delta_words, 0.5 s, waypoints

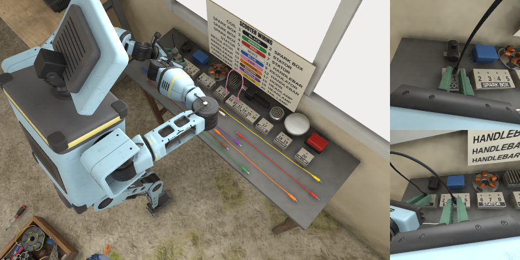R -162 1071 829, 42 65 64, 83 0 -55, 10. L -219 1140 954, 64 63 44, 56 1 -83, 18. Base. Camera 1189, -9 91 41, 100 10 0

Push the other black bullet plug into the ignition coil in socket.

R up 1 close 9 L left 3 up 4 near 2 tipaway 0 close 1 B500500500
